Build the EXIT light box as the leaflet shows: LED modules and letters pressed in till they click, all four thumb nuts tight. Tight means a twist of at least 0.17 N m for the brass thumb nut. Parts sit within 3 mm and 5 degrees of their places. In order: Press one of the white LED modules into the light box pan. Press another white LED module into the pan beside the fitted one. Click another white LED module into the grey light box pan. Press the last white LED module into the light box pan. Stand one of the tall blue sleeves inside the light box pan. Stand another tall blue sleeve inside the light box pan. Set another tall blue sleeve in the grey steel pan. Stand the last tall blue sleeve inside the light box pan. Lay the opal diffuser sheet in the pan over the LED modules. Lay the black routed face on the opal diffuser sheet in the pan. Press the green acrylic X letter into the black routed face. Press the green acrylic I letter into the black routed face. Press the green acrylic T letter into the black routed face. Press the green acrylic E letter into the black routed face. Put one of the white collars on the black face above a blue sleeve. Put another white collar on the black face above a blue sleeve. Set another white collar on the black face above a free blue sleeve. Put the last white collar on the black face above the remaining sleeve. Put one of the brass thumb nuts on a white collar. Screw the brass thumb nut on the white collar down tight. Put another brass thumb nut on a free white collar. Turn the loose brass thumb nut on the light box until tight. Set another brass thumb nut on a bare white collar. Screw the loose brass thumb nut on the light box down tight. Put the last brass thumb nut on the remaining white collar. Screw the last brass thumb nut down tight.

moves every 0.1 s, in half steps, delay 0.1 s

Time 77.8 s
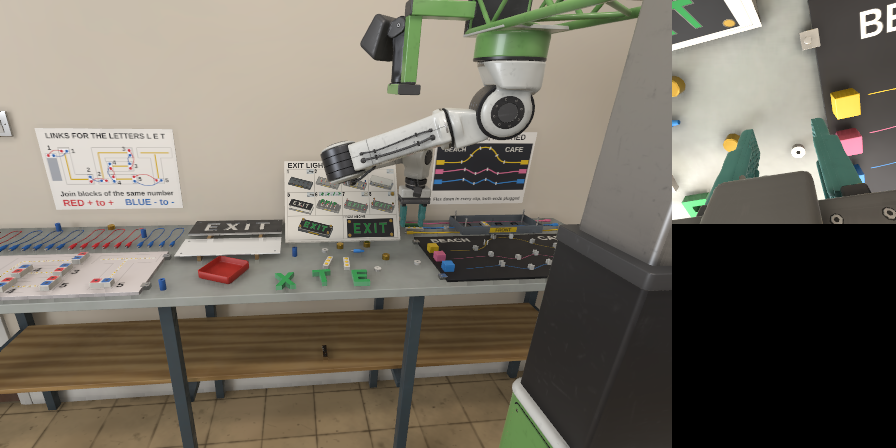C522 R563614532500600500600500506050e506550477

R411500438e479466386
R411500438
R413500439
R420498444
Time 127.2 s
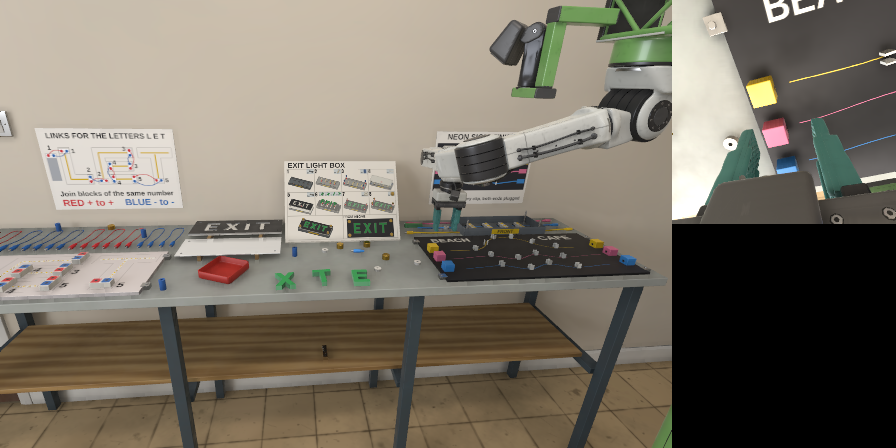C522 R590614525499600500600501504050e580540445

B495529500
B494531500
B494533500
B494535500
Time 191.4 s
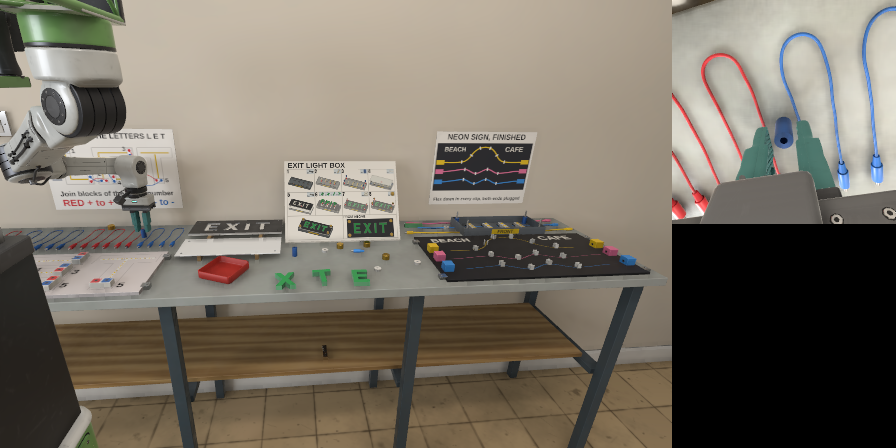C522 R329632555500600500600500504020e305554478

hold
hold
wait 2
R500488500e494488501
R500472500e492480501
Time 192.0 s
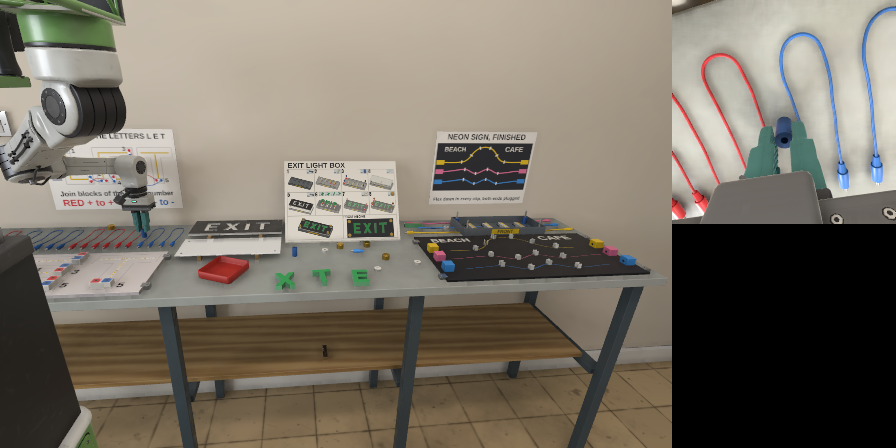C522 R329632555500600500600500504016e305554478

R500450500e487474498
R501434498e484466498
R506424499
R514422501
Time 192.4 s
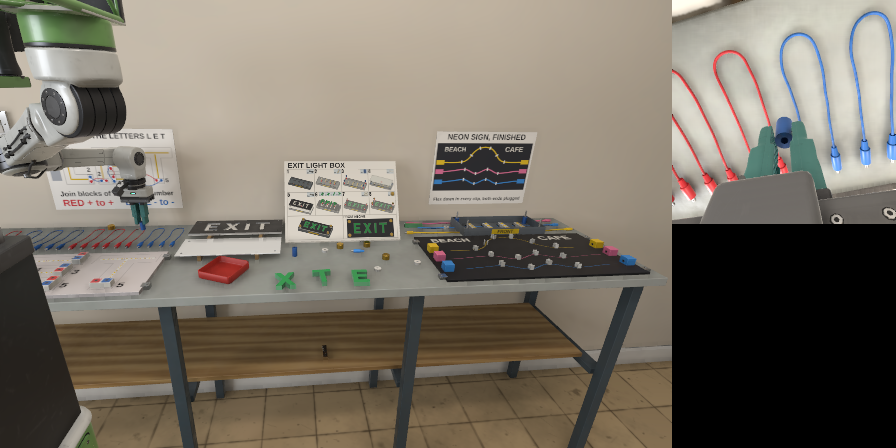C522 R329622555500600500600500504016e303548478

R537438497
R561458495
R585480492e514494528
R602492492e523500536
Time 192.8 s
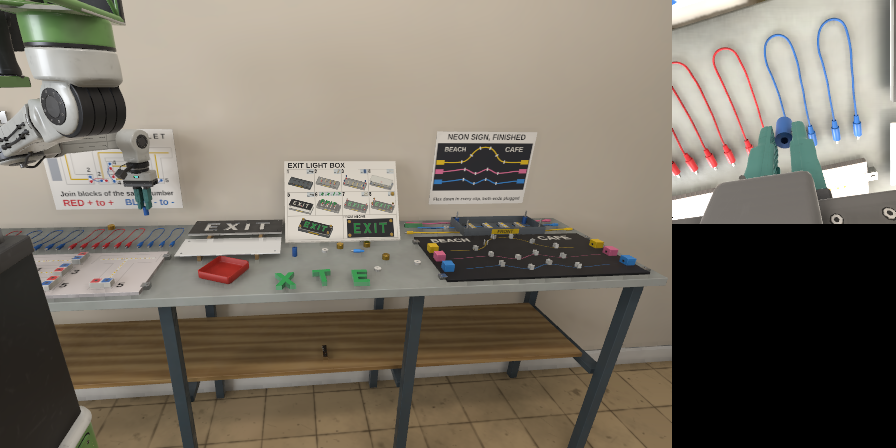C522 R335610554500600500600500504016e302543480

R609498493e531508542
R612500492e537514544
R612500492e542512548
R612500492e545508550
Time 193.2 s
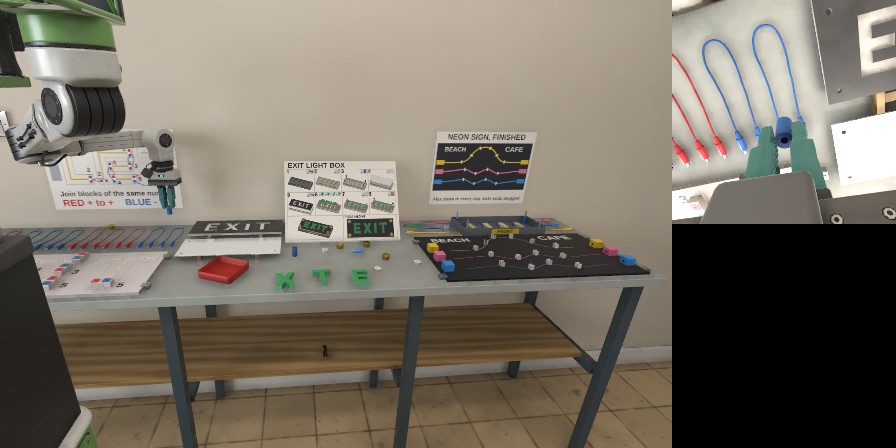C522 R359608553500600500600500504016e308544488

R610500491
R610500491
R611500494
R611498494e567506551
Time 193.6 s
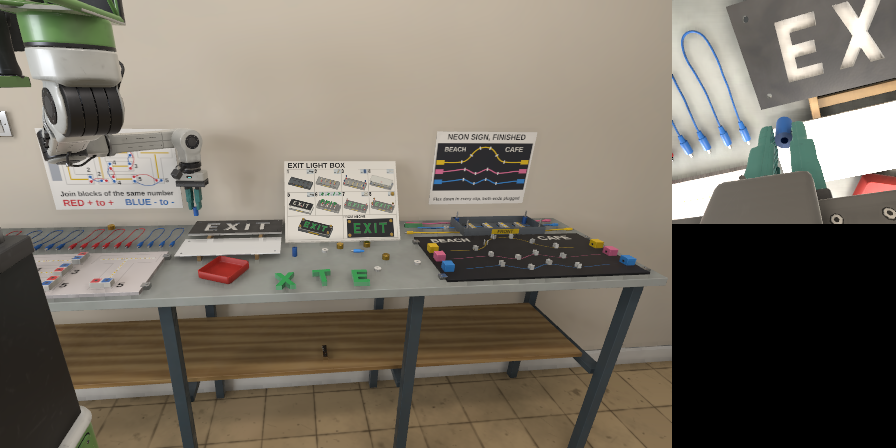C522 R383608551500600500600500504016e319546499

R610498491e570502551
R610500491e576504548
R612500492e582506544
R611498494e584502541
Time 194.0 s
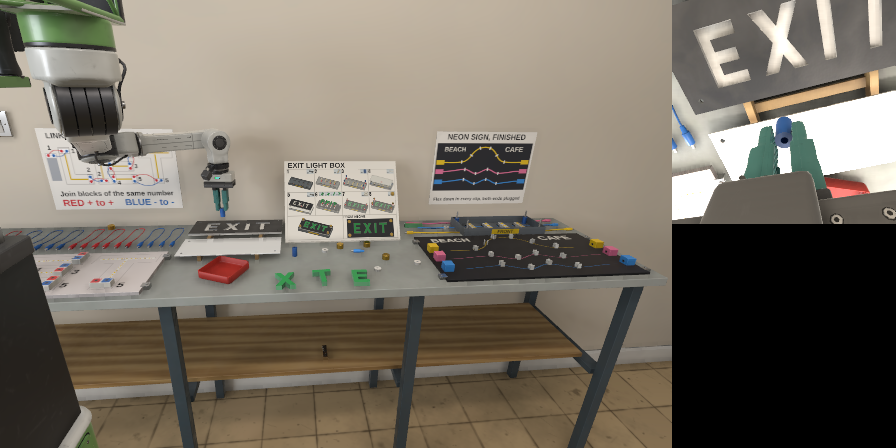C522 R407608550499600500600501504016e334548510

R609498493501500498500e587502536
R610500491e591500531
R612500492e596498528
R612498492e600496523
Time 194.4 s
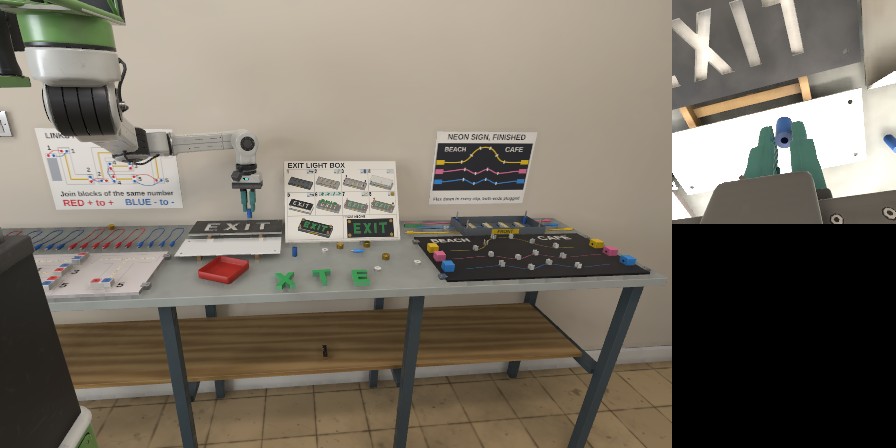C522 R430608548500600500600500504016e354548519

R609498493e601498517
R609498493e601494511
R602500492e599490507
R592498493
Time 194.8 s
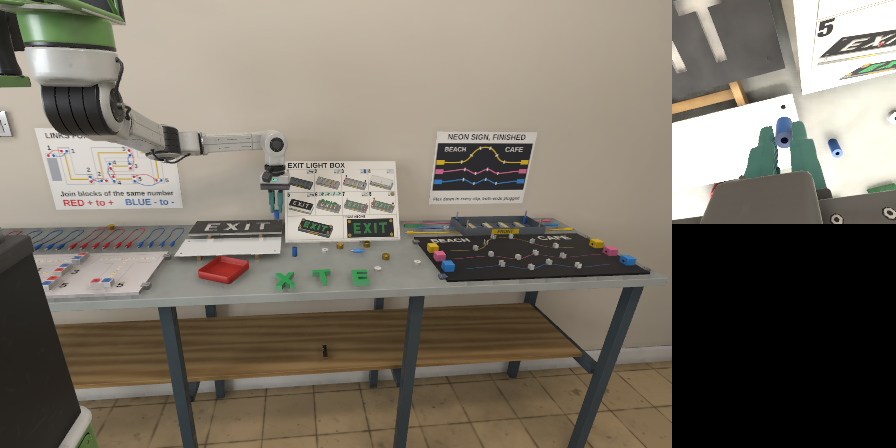C522 R454608547500600500600500504016e376547523

R568500495
R542500496
R520498500
hold
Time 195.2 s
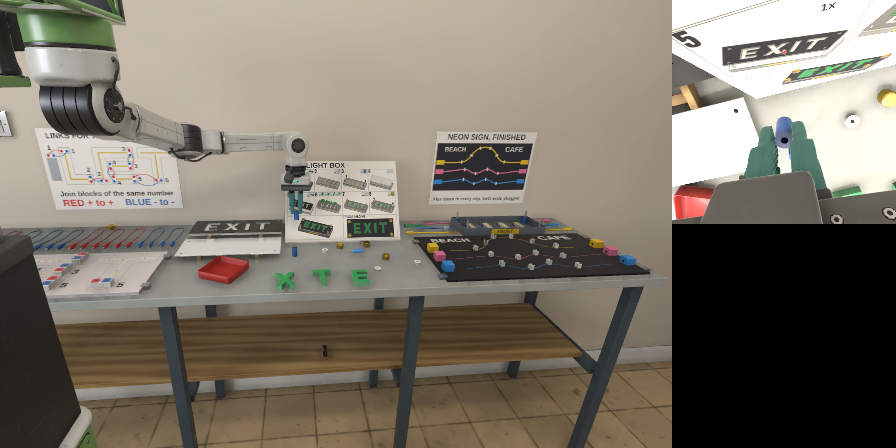C522 R469608546500600500600500504016e390545522

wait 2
R498500499
hold
B500498500
B500495500
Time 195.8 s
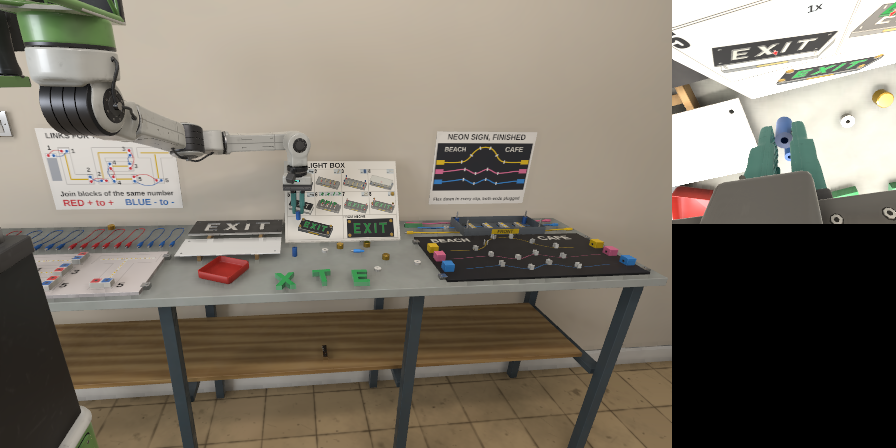C522 R470608546500600500600500504016e391545522

B500491500
B500487500
B500484500
B500481500
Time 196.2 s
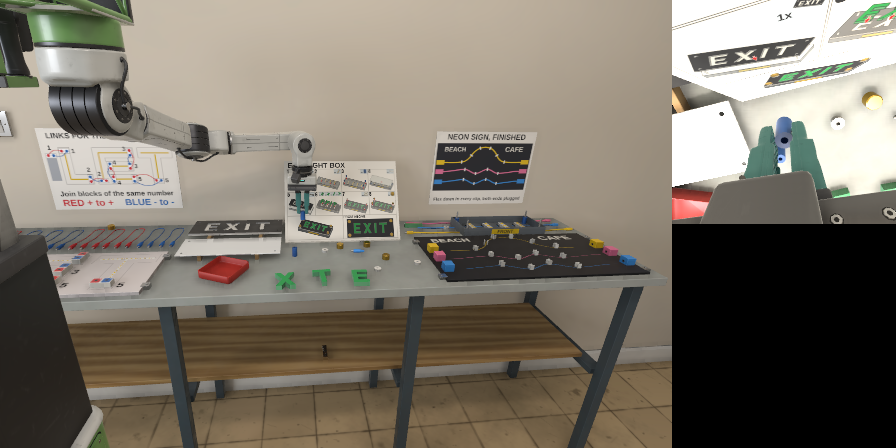C522 R475608546500600500600500504016e395545523

B500477500
B500473500
B500469500
B500466500
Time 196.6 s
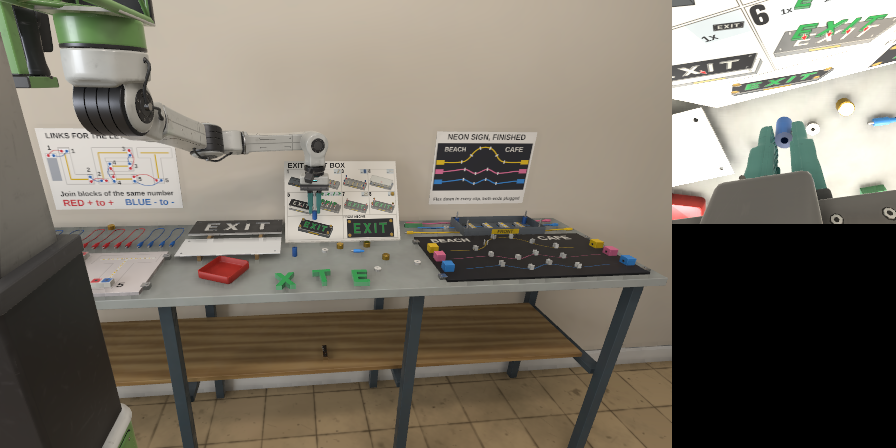C522 R486608547500600500600500504016e405545524

B500464500
B500461500
B500457500
B500454500
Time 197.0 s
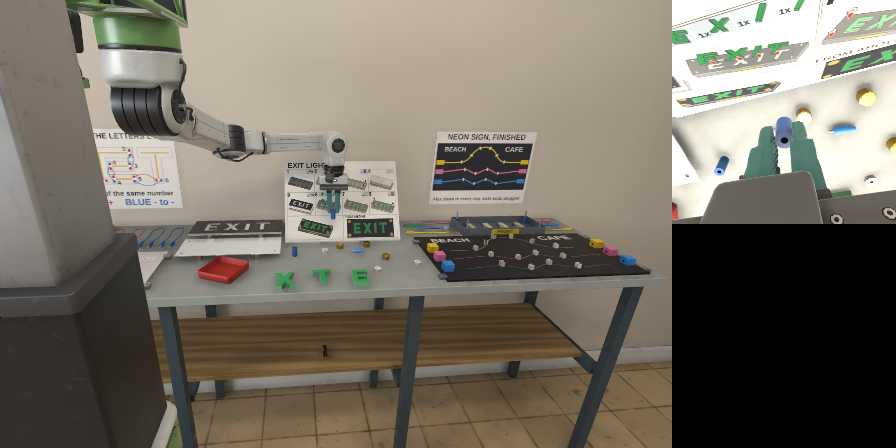C522 R503608549500600500600500504016e421545526

B500452500
B500450500
B500448500
B500446500
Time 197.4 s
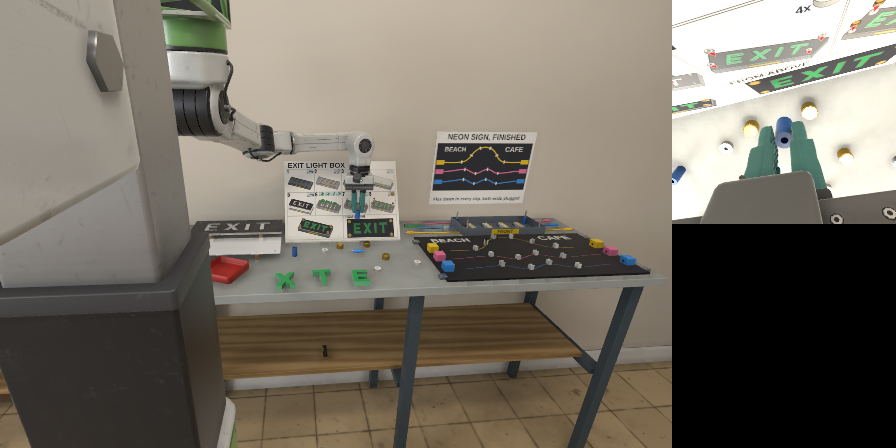C522 R525608552500600500600500504016e443545528

B500444500
B500443500
B500441500
B500440500
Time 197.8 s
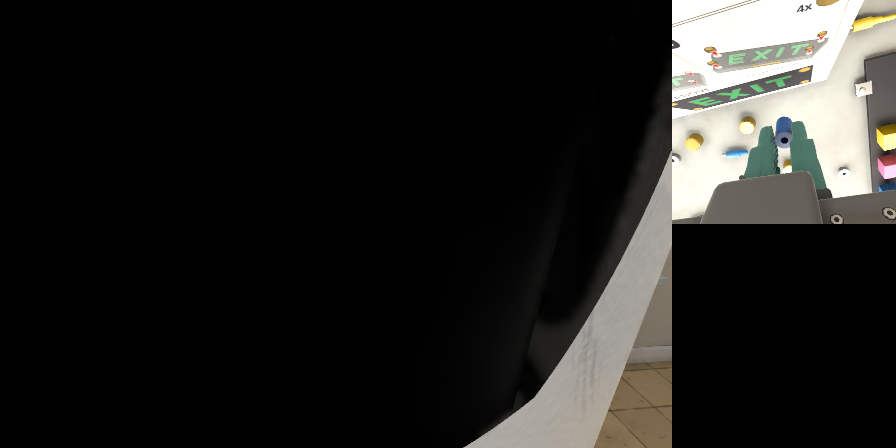C522 R550608554500600500600500504016e467545530

B500439500
B500438500
B500438500
B500437500
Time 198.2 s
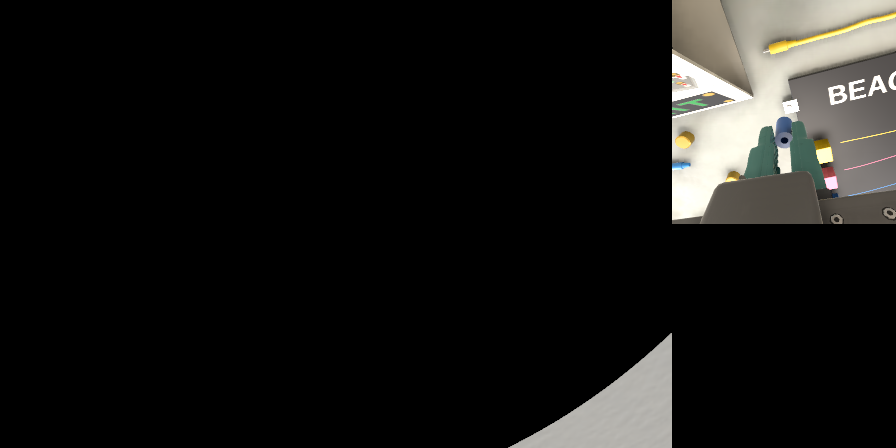C522 R577608557500600500600500504016e495545533

B500437500
B500438500
B500438500
B500439500
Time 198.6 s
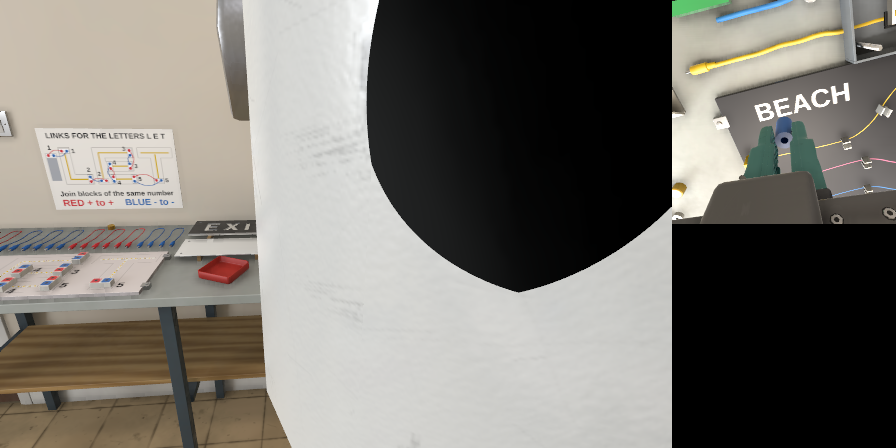C522 R605608560500600500600500504016e523545536

B500440500
B500440500
B500442500
B500444500
